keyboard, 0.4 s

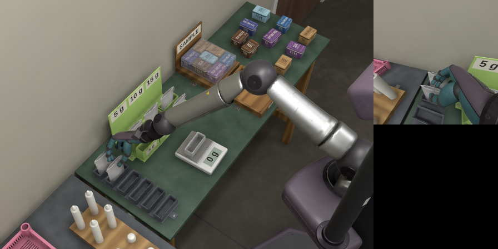R -238 1389 862, -36 80 -48, -81 0 59, 21, tips 15 28 125, 24 65 125, 7 65 125, -10 40 66, -22 39 60. Base. Camera 1497, 0 81 59, 100 0 0

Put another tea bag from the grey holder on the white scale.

> f10 x13 thumb 0 7 0 index 0 -8 0 middle 0 -7 0
